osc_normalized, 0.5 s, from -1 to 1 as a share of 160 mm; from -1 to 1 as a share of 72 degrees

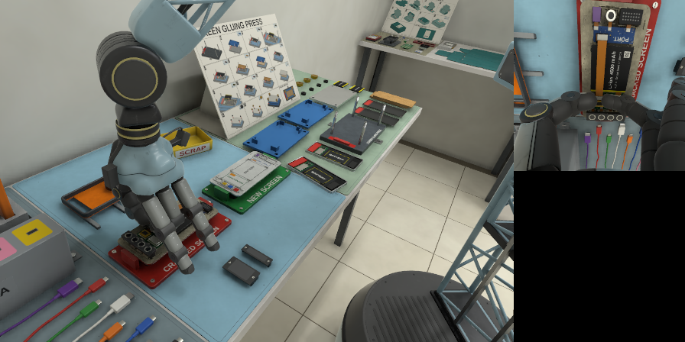R 850 91 846, -2 1 -100, -78 63 2, 6, tips 0 -16 158, 30 115 166, 0 13 160, -30 115 166. Camera 740 554 1285, -12 -82 -56, -99 7 10

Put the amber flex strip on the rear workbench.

[-0.322, -0.083, 0.141, 0.000, 0.000, 0.000, 1.00, 0.000, 0.006, -0.006, 0.000, 0.029, -0.014, 0.000, 0.000, 0.000, 0.000, 0.029, -0.014]
